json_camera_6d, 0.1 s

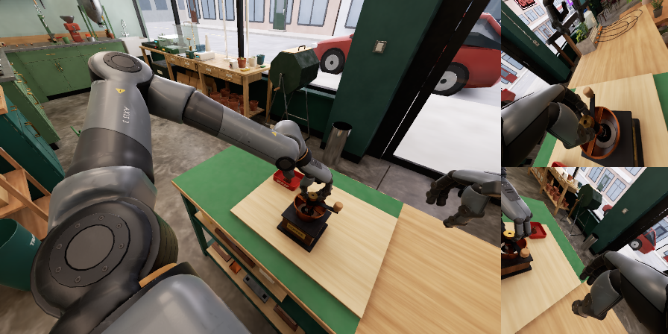R 415 92 400, 1 76 65, 26 -63 73, 42, tips 17 18 124, 26 75 125, 6 76 125, -13 40 67. L 194 87 581, 1 75 66, -100 -4 6, 21, tips 18 -27 124, 25 -66 125, 6 -64 124, -14 -42 56. Camera 1469, 0 -75 -66
{"right": {"position": [0.415, 0.092, 0.400], "rotation": [-0.966, -0.165, 0.200, 0.259, -0.631, 0.731], "gripper": 0.042, "thumb": [0.017, 0.018, 0.124], "index": [0.026, 0.075, 0.125], "middle": [0.006, 0.076, 0.125], "ring": [-0.013, 0.040, 0.067]}, "left": {"position": [0.194, 0.087, 0.581], "rotation": [-0.070, 0.658, -0.750, -0.998, -0.041, 0.056], "gripper": 0.021, "thumb": [0.018, -0.027, 0.124], "index": [0.025, -0.066, 0.125], "middle": [0.006, -0.064, 0.124], "ring": [-0.014, -0.042, 0.056]}}

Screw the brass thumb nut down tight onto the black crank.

{"right": {"position": [0.416, 0.092, 0.400], "rotation": [-0.966, -0.166, 0.201, 0.260, -0.630, 0.731], "gripper": 0.042, "thumb": [0.017, 0.018, 0.124], "index": [0.026, 0.075, 0.125], "middle": [0.006, 0.076, 0.125], "ring": [-0.013, 0.040, 0.067]}, "left": {"position": [0.195, 0.087, 0.580], "rotation": [-0.313, 0.630, -0.711, -0.950, -0.203, 0.239], "gripper": 0.006, "thumb": [0.019, -0.045, 0.119], "index": [0.024, -0.059, 0.123], "middle": [0.006, -0.056, 0.122], "ring": [-0.013, -0.043, 0.057]}}
